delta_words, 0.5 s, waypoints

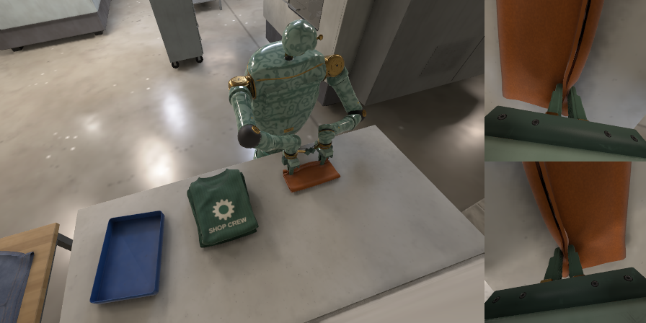R 189 1033 709, 5 99 -14, 29 -15 -95, 12. L 367 1033 766, 5 99 -13, -29 14 95, 11. Base. Camera 1853, -6 79 61, 100 7 0

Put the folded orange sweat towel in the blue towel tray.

R right 2 up 23 near 8 ccw 1 close 3 L right 3 up 24 near 9 ccw 1 close 3
